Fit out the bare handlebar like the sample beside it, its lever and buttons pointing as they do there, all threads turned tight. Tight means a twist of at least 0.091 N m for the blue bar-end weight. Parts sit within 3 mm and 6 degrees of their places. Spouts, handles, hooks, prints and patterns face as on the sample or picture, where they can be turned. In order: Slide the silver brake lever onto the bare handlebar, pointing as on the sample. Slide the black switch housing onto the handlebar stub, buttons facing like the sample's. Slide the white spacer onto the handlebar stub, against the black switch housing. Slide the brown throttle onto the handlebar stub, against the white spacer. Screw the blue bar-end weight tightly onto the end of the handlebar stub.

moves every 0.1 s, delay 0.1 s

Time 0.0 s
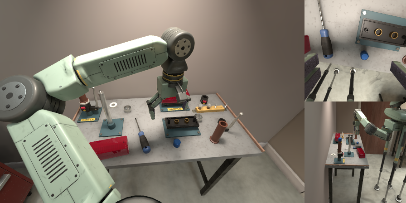C540 R513583335500600500596500527120e431543302

hold
R500497500
R500492500e500492500
R500488500e500487500
R500490500e500488500
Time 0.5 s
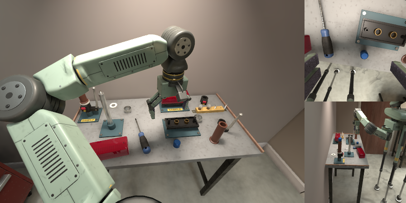C540 R513583335500600500596500527120e431543302

R500496500
hold
hold
hold
hold
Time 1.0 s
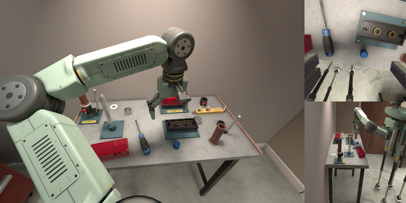C540 R513583335500600500596500527120e431543302

B500501500
B498506500
B495514500
B492523500
B490530500
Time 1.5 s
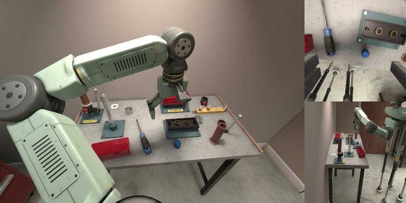C541 R513583335500600500596500527120e430542301

B489534500
B488536500
B488536500
B489534500
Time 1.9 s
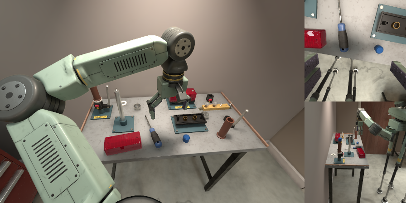C540 R513583335500600500596500527120e430543301

B491530500
B493523500
B495514500
B497506500
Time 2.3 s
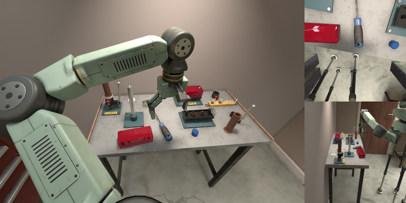C540 R513583335500600500596500527120e432543302

hold
hold
hold
hold
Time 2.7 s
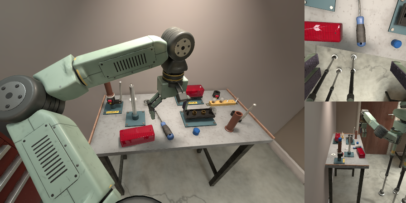C540 R513583335500600500596500527120e431543302

R507500500499497500497
R515500501498493499491
R525501502496489498500
R532501502495485497487
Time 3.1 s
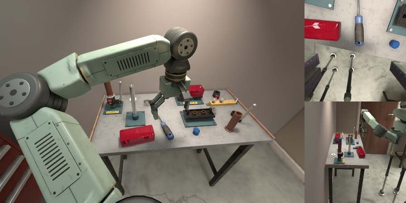C540 R517583336501600498594500534113e436541305

R536501503495483497500e524502522
R538501503495483496490e524508524
R539501503495483496500e524504520
R540501502496482495490e523504518
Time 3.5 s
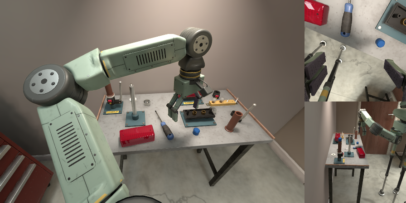C540 R533583337507599491583499556098e447541314

R539500502496482495500e522509518
R539501503496482494489e521515519
R540501503497482494500e521512516
R540501503497482494489
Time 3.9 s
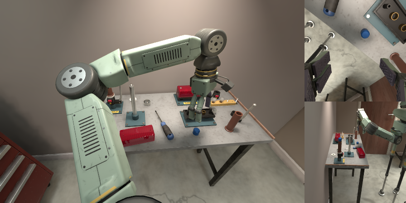C540 R550584338517598488565498576084e456546322

R539501503497482494500
R539500503498482494489e519502509
R539500504498482493500
R539501504499483493489
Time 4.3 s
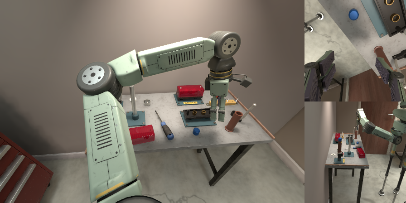C540 R567584339528595490542497591070e465546326

R538503506499482493500
R537504509499482493490e517504506
R536507513500482493500e516507507
R534510515501482493490
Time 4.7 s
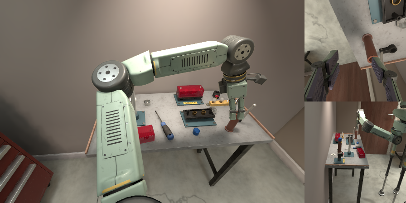C540 R583585343539592497516497599056e474547329

R532511518501482493500
R530512520502482493489
R529514521502482493500
R526513520502484493494
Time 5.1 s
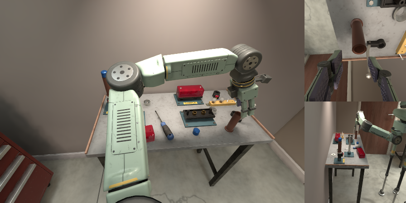C540 R597591350547588509489495599043e481547330

R520510517502488495500
R513507512502491497500e509504502
R506503507502495498500e504508503
R501501502e500503501
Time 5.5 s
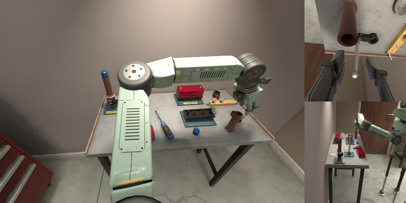C540 R605595356549585519472495596040e486548331

Re499500500
R500500500
R501501500
R504505502
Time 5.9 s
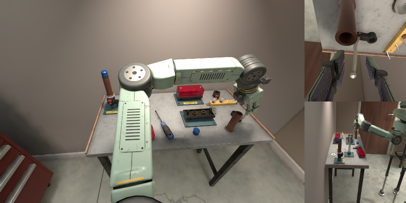C540 R605595357550584520472494596040e486548331

R508511503500500500496
R513518505
R516524506500500500486
R517526506
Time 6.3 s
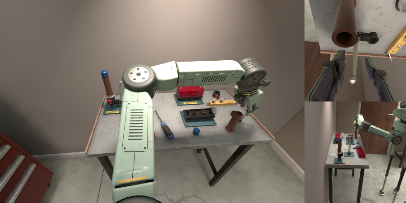C540 R610600358550584520472494596035e491552333

R514524506
R511518505
R508513503
R504507502
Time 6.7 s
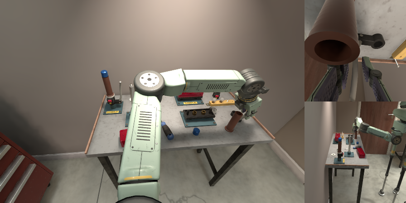C540 R615610361550584520472494596025e496557334

R501503500
hold
R500500500
R500500500500500500481
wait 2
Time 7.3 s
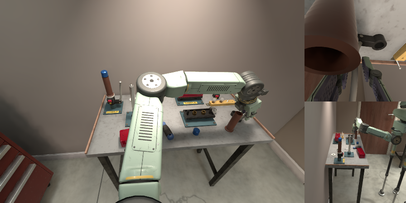C540 R616611361550584520472494596025e496557334

hold
hold
hold
hold
hold
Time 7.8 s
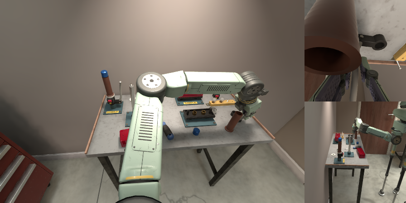C540 R616611361550584520472494596011e496557334

hold
hold
hold
hold
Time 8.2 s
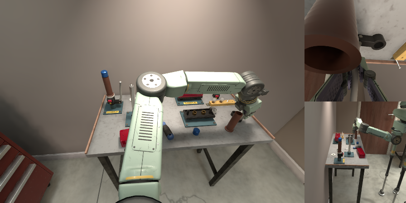C540 R616611361550584521472493596009e496557334

hold
hold
R499492500
R497482500499498500500
R487470502500494500500
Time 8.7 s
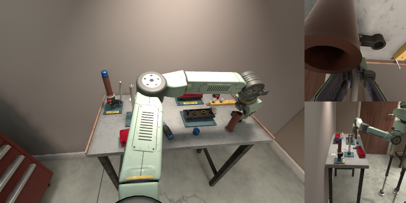C541 R616609361550584520471494596009e496555333

R476463503500491500500
R466463504500487500500e473481493
R459466504500484500500e469488494
R456468504500482500500e469496496
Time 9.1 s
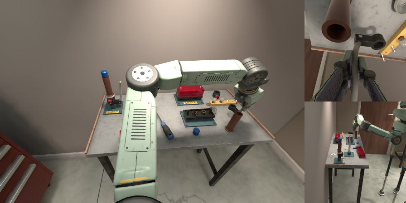C540 R604594362546584528457494590009e485547331

R455469504500482501500e470496495
R454473505500482501500e472499495
R451474505500482501500e471498493
R450477505499482500500e472503494
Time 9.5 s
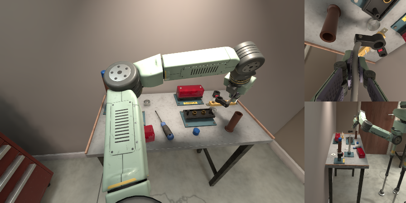C540 R587583363538584537437494578009e475547329

R449478505500482500500e472500491
R448480505500482501500
R448480504500482501500e472490485
R448480504500481501500e476500490
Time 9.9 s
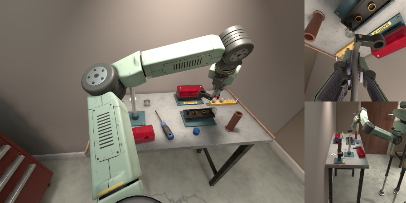C540 R563572365526585547418494556009e460545323

R448481505500481501500e477502490
R449482505499482501500
R448481504500482501500
R449481504500482500500
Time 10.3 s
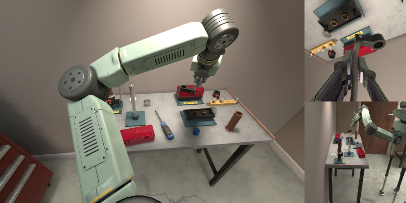C540 R541564367512585551406494532009e449543317

R448481505500482500500
R448480504500482501500
R449480504500482501500
R449481504500482501500
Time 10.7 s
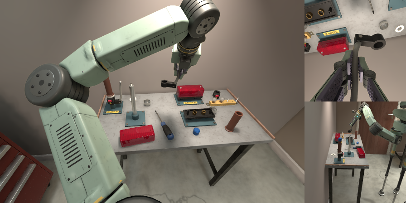C540 R519556368498585553400494506009e440539308

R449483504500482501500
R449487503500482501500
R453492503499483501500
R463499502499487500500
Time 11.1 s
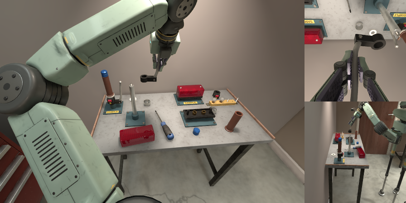C540 R497550370484585550402493480009e434535299

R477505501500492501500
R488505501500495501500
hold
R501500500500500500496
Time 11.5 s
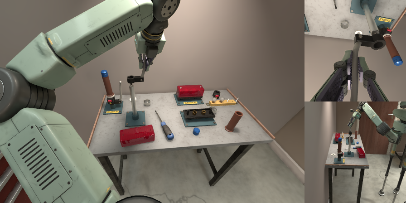C540 R488551370478585548405493469003e432536297

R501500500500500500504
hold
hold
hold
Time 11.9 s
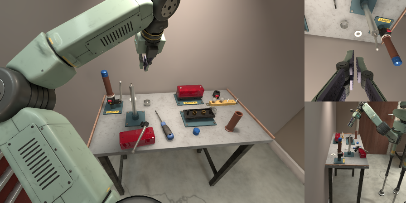C540 R488551370478585547405493469003e432536297

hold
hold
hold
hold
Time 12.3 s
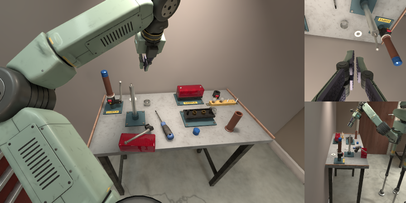C540 R488551370478585547405493469003e432536297

hold
R499503496499503499500
R498507492498506499505
R496513487496510499500
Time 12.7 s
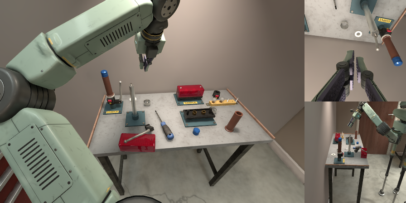C540 R488552369480586547404493472003e430537296

R495517483495514498506
R494519480494516498500e480521488
R494520479493516498503e481512481
R495521479493517499500e482513481
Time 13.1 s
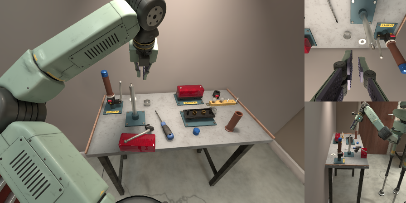C540 R486559362491589544400494492011e422545291

R494520479493517499503e484513482
R494520479492517500500e485511481
R494520478492517500503e487505478
R494520479493517500500e488510482
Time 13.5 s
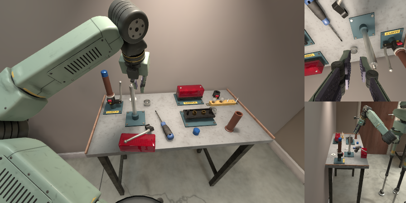C540 R484568352502594535402495519017e415549282

R494520479493517501503e489515487
R493521479493517502500e491508484
R494521479493517502503e492504483
R494519478493517502500e493505485
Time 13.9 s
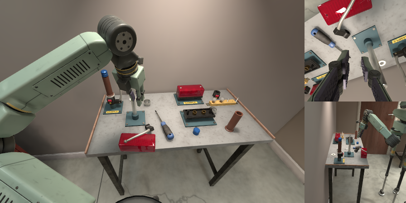C540 R481577343508597524410497543023e411553275

R493520479493517502503e494501483
R493520479494517503500e495503486
R494519479494517504500e495508492
R494519480495516504500e496504490
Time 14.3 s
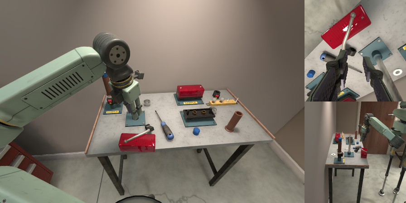C540 R478584335509599514422498562028e409554270

R494518482495515503504e497496485
R495513485496511503500
R497509490497508502500
hold
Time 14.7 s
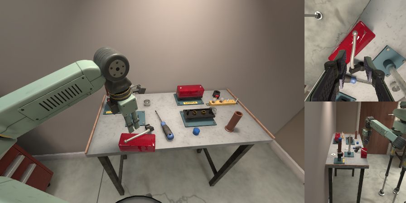C540 R476592327506600505438499579032e408555265

R499501499
R500500499500500501500
hold
R500501500
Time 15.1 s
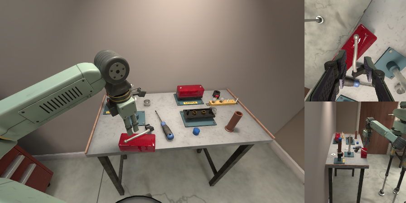C540 R476593326505600504440500580032e408555265

R500506501500501499500
R500513502500503499497
R501521502501503499500
R502527502501503499493
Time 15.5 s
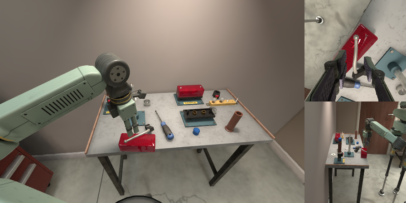C540 R476597327506600504442500582031e407559265

R502528502
R502526502501501500500
R501520501
R501515500
